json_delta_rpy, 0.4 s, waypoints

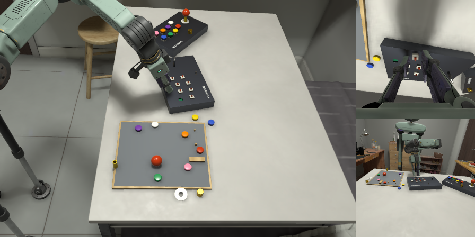R 747 52 65, 36 13 -92, -34 94 0, 27. Camera 649 -707 789, 13 64 -76, 99 -11 7

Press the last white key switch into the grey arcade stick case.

{"arm": {"position": {"x": 2.7, "y": 0.9, "z": -1.0}, "rotation": {"roll": -5.8, "pitch": 15.4, "yaw": -0.7}}}
